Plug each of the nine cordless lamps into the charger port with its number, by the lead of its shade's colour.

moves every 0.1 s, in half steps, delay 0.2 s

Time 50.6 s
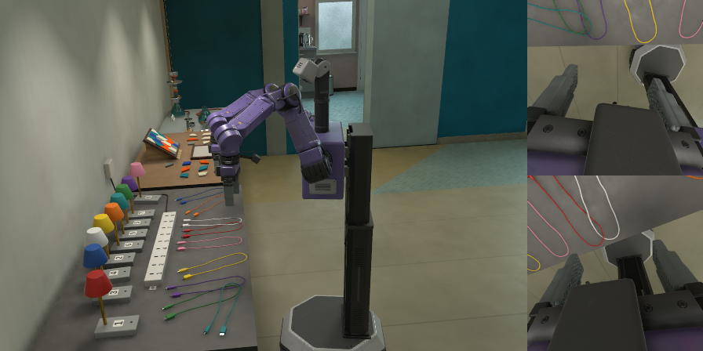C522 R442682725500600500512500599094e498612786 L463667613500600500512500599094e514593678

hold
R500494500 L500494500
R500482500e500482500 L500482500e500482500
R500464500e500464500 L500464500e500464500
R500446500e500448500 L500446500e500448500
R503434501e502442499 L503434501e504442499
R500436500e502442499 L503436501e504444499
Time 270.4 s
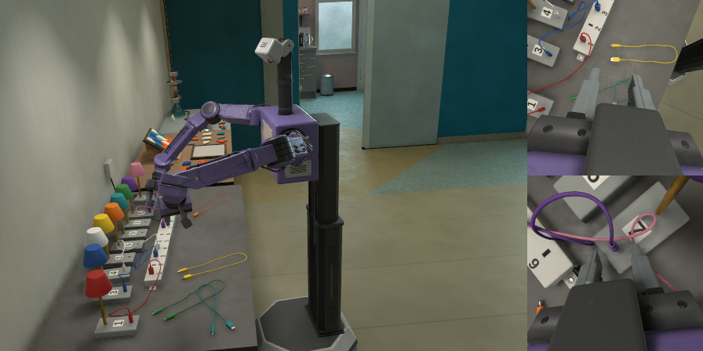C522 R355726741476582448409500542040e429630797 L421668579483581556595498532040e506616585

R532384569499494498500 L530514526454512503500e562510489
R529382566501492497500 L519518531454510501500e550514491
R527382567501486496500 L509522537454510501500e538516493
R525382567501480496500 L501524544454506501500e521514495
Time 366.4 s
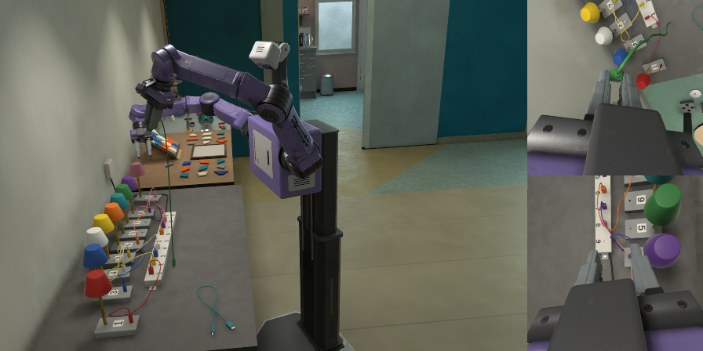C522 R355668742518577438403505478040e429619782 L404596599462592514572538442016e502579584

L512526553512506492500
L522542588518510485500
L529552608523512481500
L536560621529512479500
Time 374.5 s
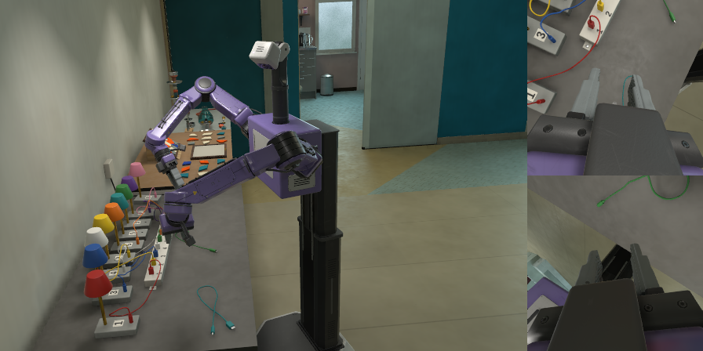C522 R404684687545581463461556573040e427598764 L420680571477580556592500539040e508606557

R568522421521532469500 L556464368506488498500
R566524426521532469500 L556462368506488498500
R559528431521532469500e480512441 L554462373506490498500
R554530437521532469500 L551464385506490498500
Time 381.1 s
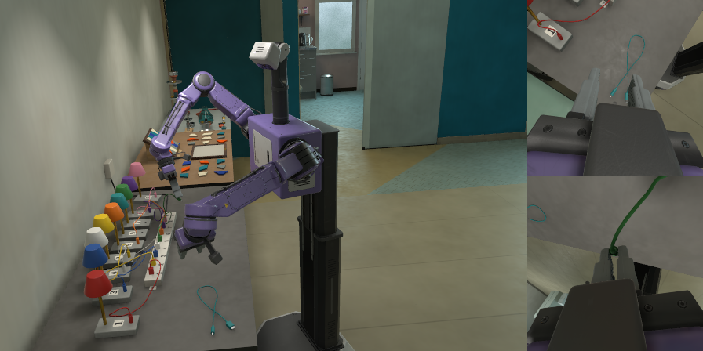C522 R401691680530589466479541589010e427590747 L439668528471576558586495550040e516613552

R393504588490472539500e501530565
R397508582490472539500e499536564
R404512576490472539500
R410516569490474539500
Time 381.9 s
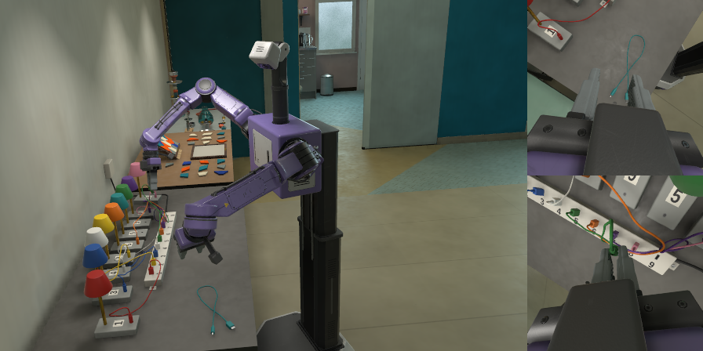C522 R368693706501592460436531571010e428600768 L439668528471577557586495550040e516612552

R457548528490472539500
R463558521493472541500
R471580514492472539500
R478600510495474535500
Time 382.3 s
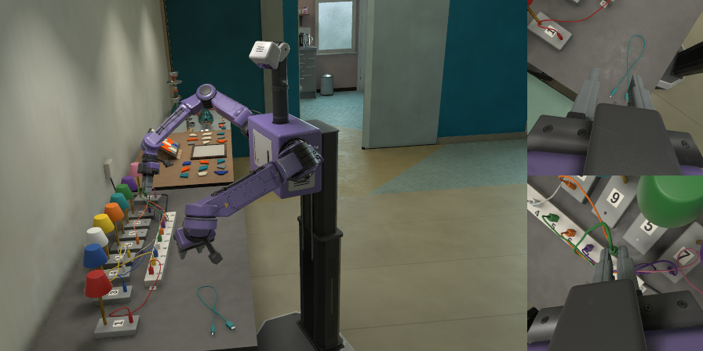C522 R359700712487588454420518557010e428608775 L439668528471577557586495550040e516612552

R486612507495480529500
R491612505497486522500
R497592503
R500566500
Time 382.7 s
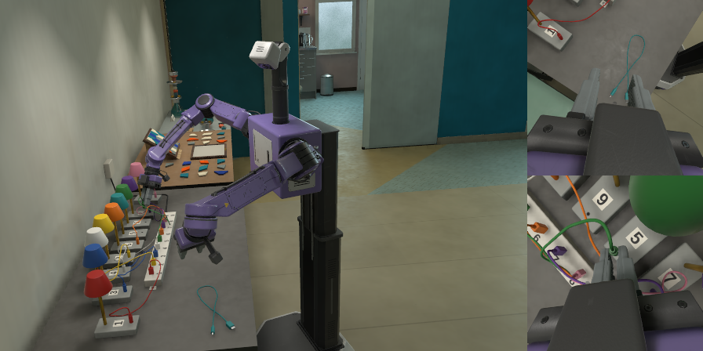C522 R356716713478583449411503545010e425620779 L439668528471577557586495550040e516612552

R502536499
hold
hold
hold
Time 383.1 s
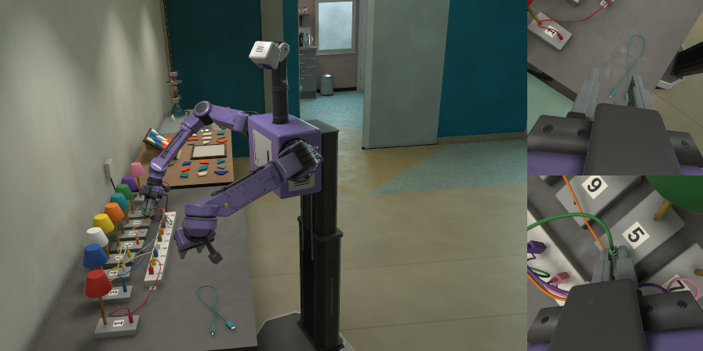C522 R355726713476582448410500543010e423628778 L439668528471577557586495550040e516612552

hold
R501502497
R501504496
R501508496
R499510498
R500514500
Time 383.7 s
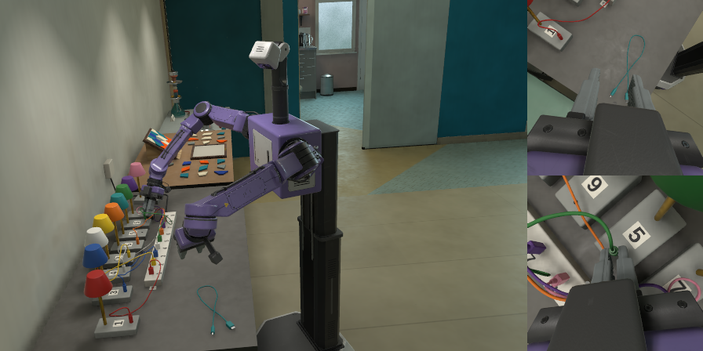C522 R355727713476582448410500543010e423629778 L439668528471577557586495550040e516612552

R501516502
R501520502
R501526502
R501532502
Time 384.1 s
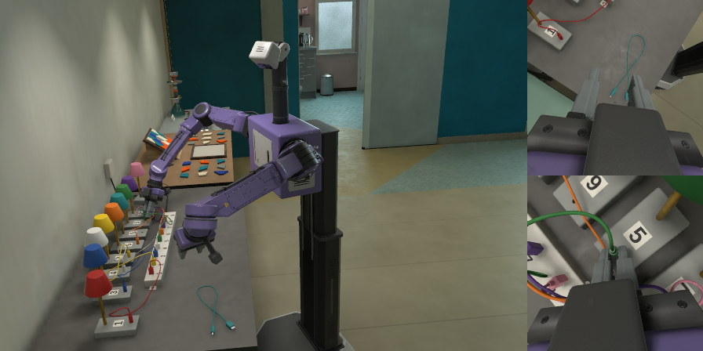C522 R355729713476582448410500543010e422630777 L439668528471577557586495550040e516612552

R500536500
R500532500
hold
hold
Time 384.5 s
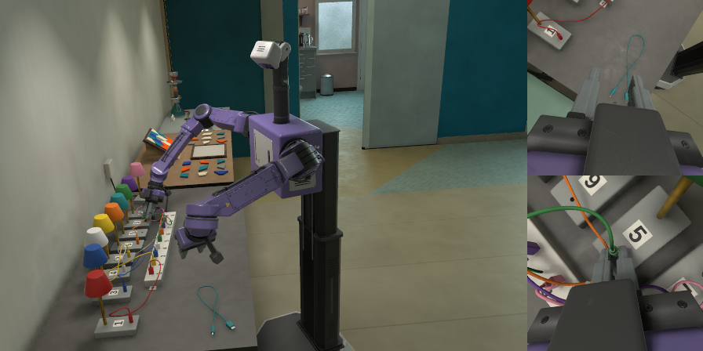C522 R355731713475581447410500543010e422632777 L439667528471576557586495550040e516612552

L494502500499500498500
L492502501
hold
hold
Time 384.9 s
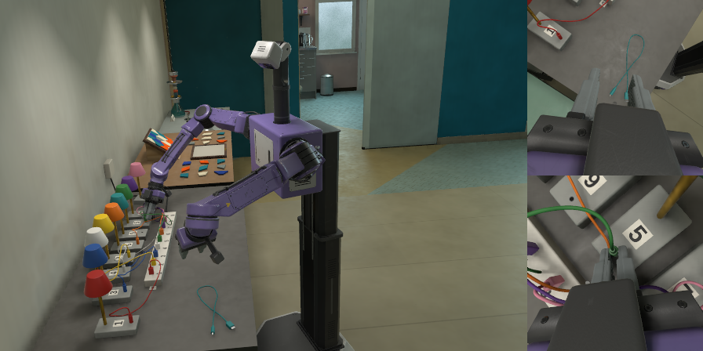C522 R355731713474581447410500543010e422633777 L440667528471577557586495550040e516612552

R500514500
R500506500505498496530
R500504500
hold
R500500500500500500500 L500500500
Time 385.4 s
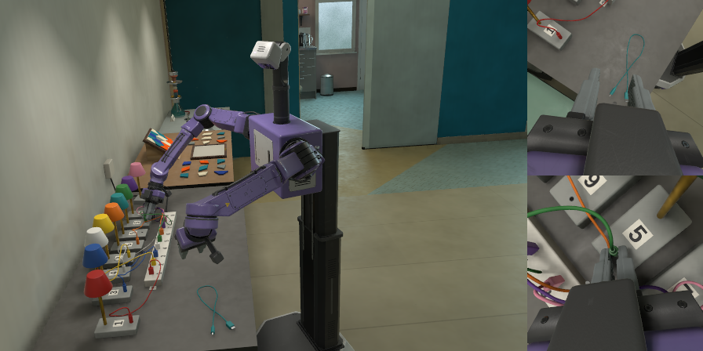C522 R355731713475581448410500543022e422632777 L439668528471577557586495550040e516612552

hold
R500500500497500499493
hold
hold
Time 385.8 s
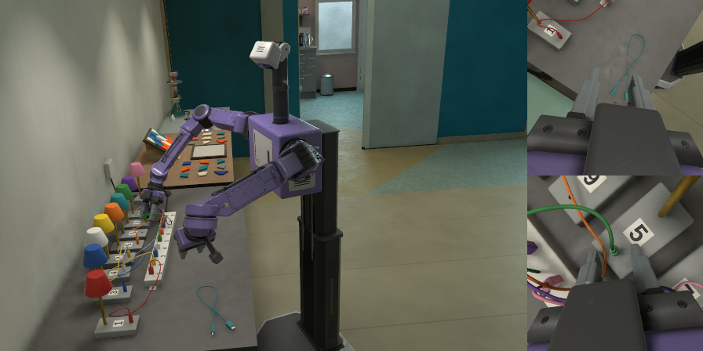C522 R355731713475582448410500543040e422632777 L439668528471577557586495550040e516612552

R500500500500500500500
R501496504500500500507 L503500501497500499500
R505480515 L507498502492502496500
R512456528 L512496504484504491500
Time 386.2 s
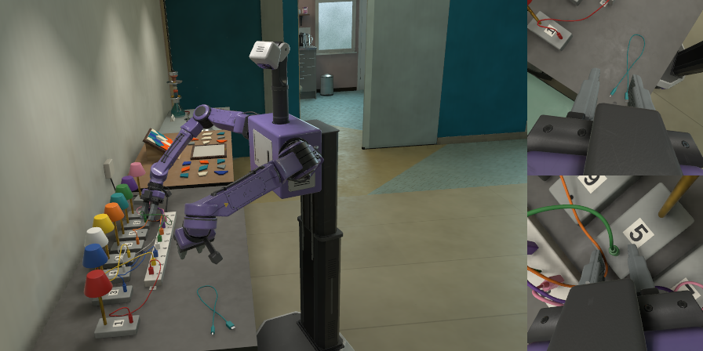C522 R355731713476582447410501543034e422632777 L439668528471577557586495550040e516612552

R520426544500498500500 L520494508474506486500
R523404555500496500500 L525494510466508482500
R524390557499492498500 L523494511461508480500
R521384554499488496500 L521498512459508478500
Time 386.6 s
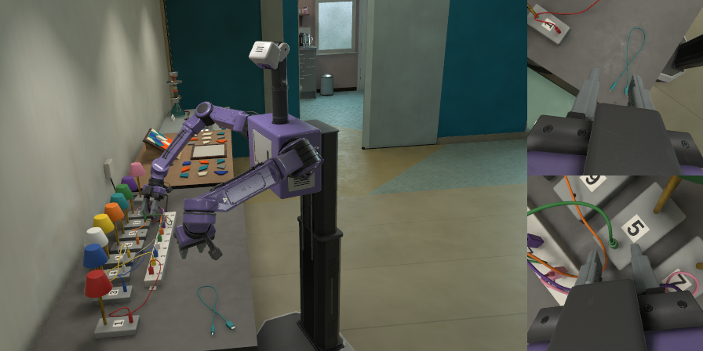C522 R357724718476582448409500542041e428627784 L441667529477583550587495549040e519608554

R514380546501482496500 L513504512459508478500
R505378539498478494500 L505510515459506478500
R495374527498468494500 L497516516459506478500
R486374522496462495500 L488520519459506478500
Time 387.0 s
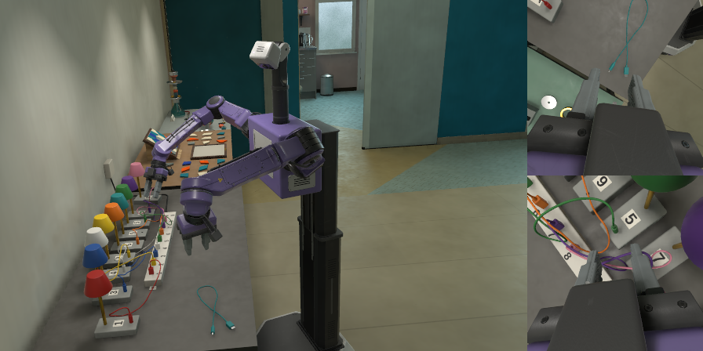C522 R360707726479581446407501538041e437625792 L444667531488594533589495546040e521602557

R481376519494456496500 L479526520459506480500
R481384526493454498500 L470530523458506483500
R480400545490454501500 L465534523459506485500
R480418560490454501500 L463532521462506488500
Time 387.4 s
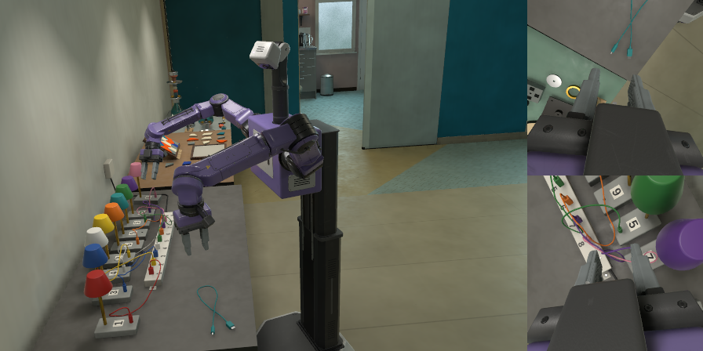C522 R358684731494581441401505516041e438620791 L442671534502600507590495544040e514593564

R480440564492456501500 L468524517471506491500
R480454551494460500500 L475516513481504494500
R485470531497470499500 L487510506490502497500
R494480513499478498500
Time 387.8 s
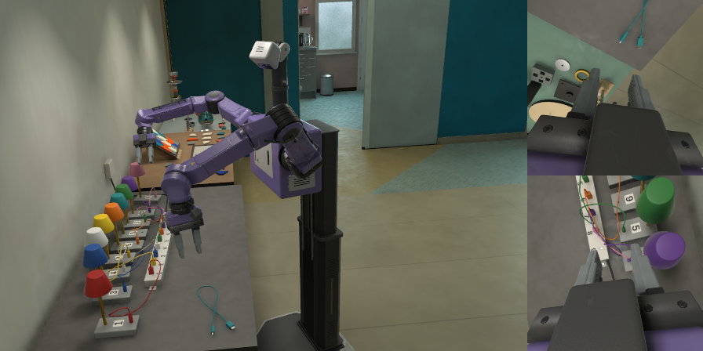C522 R356672739507578438400504494041e434618787 L437675537508599488591497542040e506589569

R499488503499488498500
hold
L500498500
hold
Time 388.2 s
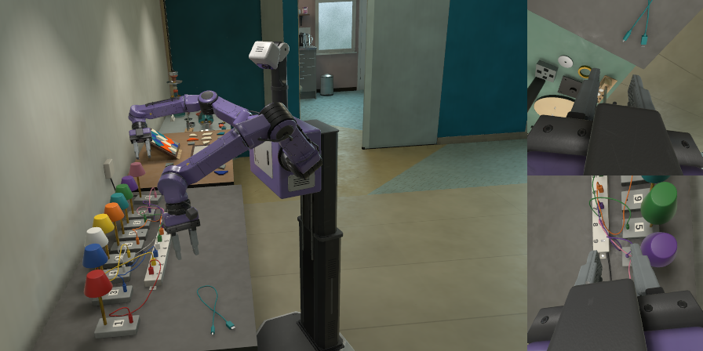C522 R354668742518577438403505478041e427617780 L435677538510598484591498541040e503589570

hold
hold
B495500507
B484500523
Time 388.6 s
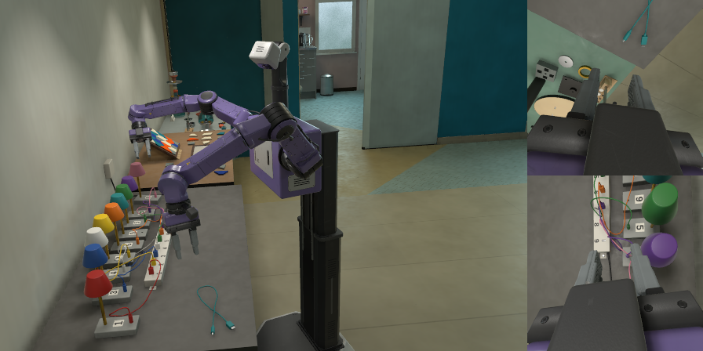C522 R354668743518577438403505478041e427617780 L435676538510598484591498541040e503589570

R504498499 L504498501 B471499542
R509494497 L513496500 B462498556
B460498559
B464498551
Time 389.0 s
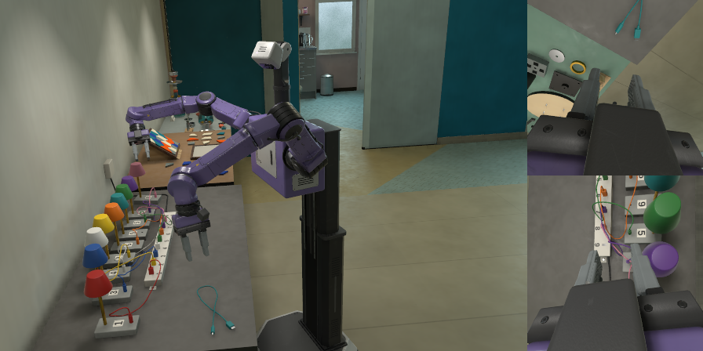C522 R354669736522576439404506473041e427617777 L447677536511598485589497546040e515589572

B475499534
R489508504 B489500514
R487510505 L484502501
L485502501499500498500
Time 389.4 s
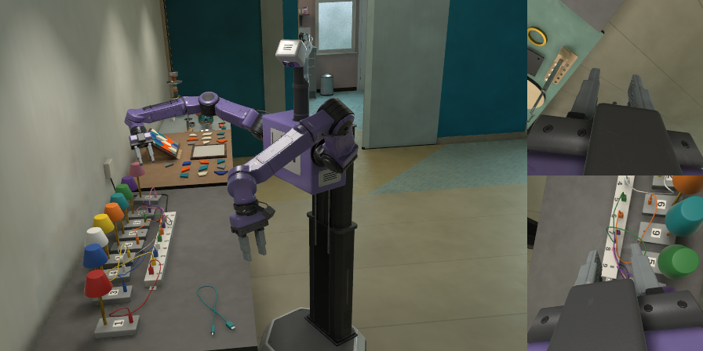C522 R365667716530577443409504458041e428617768 L487676533512598486581498559040e546589579

L495502498
hold
hold
hold
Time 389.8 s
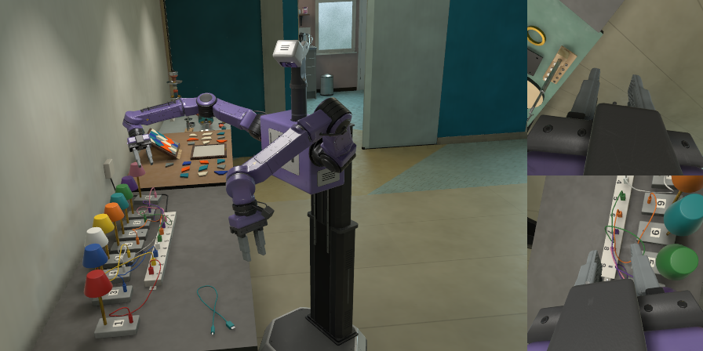C522 R363669717530577443409505459041e428617769 L483677533513598486581498559040e544589579

R496502501
hold
hold
hold
